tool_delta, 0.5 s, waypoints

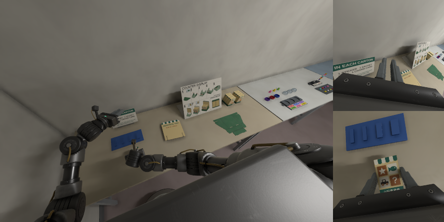R -210 770 279, -23 88 42, 90 2 44, 60. L -287 522 454, 34 32 88, 94 -15 -31, 13. Base. Camera 1634, 0 75 66, 100 0 0

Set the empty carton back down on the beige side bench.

R475490536497493501497 L503491499503499500500
